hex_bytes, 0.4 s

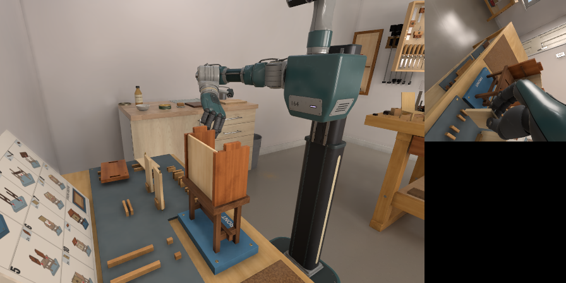R -10 217 687, -32 93 -18, 51 1 -86, 2, tips 15 38 125, 23 56 125, 6 54 126, -10 42 57, -22 41 52. Base. Camera 418, 1 32 95, 100 -2 0

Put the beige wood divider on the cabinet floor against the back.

7F2C6E6F77EF7EB808FFF800800800800800800800800800800800800800800800800800800
